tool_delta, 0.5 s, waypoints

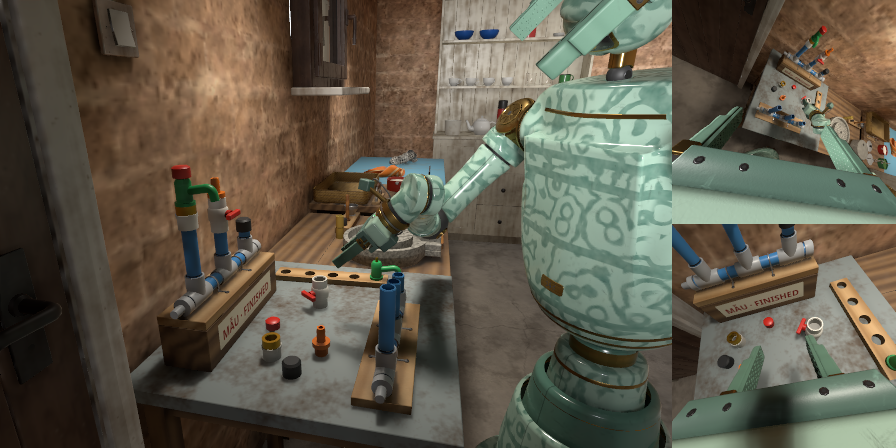R 14 333 810, -71 67 22, 28 -1 96, 58. L 201 -43 445, -57 73 37, 12 -36 92, 110. Base. Camera 1242, 0 31 95, 100 1 0

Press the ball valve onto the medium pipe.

R483553573460497536500 L500500500 B500500500
